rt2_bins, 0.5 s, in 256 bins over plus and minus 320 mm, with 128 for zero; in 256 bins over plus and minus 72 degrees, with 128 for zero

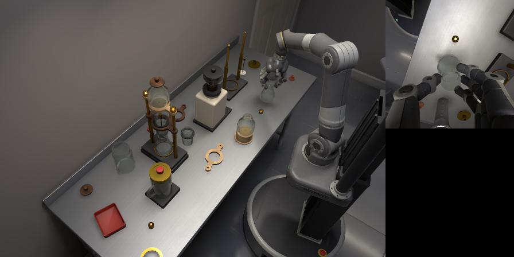R 384 -339 923, 4 0 -100, 98 19 4, 42, tips 0 -31 176, 30 23 177, 0 35 179, -30 23 177. Base. Camera 260 1011 2064, 26 -59 -77, -91 -41 1

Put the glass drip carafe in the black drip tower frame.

0 166 117 157 128 128 130 209 128 128 128 128 128 128 128 127 128 128 128 128 128 128 128
